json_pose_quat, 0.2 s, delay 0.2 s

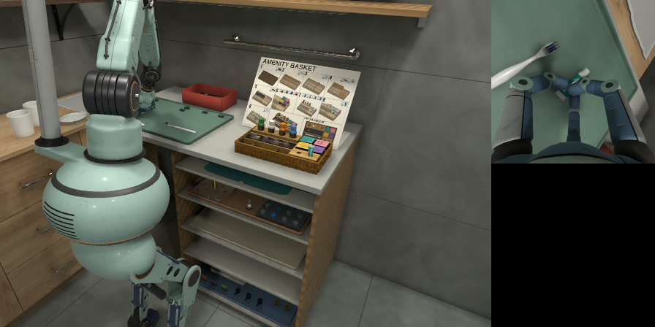R 412 378 848, 12 54 -83, 94 22 27, 7, tips 0 -17 133, 0 0 129, -14 10 133. Base. Camera -614 -712 1390, 77 40 -50, 47 -88 2
{"arm": {"position": [0.412, 0.378, 0.848], "rotation": [0.119, -0.567, -0.771, -0.265], "gripper": 0.007, "thumb": [0.000, -0.017, 0.133], "index": [0.000, 0.000, 0.129], "middle": [-0.014, 0.010, 0.133]}, "base": [0.000, 0.000, 0.000]}

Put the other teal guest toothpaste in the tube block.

{"arm": {"position": [0.406, 0.311, 0.873], "rotation": [0.142, -0.686, -0.663, -0.263], "gripper": 0.000, "thumb": [0.000, -0.012, 0.131], "index": [0.001, 0.001, 0.129], "middle": [-0.011, 0.003, 0.130]}}
